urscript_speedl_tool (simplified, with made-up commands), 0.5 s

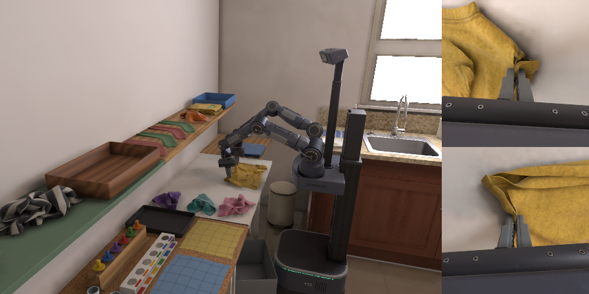R 129 897 2209, 0 100 0, 96 0 -28, 4. L 69 893 1975, 16 99 -5, -96 16 21, 4. Base. Camera 1670, 0 33 94, 100 -1 0

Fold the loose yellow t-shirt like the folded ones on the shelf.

right: speedl(in_tool([0.000, -0.011, 0.008, 0.00, 0.00, 0.00]), a=5)
right: rq_move(242)
left: speedl(in_tool([-0.003, 0.027, 0.012, -0.25, -0.02, 0.00]), a=5)
left: rq_move(196)
set_base([0.000, 0.000, 0.000])
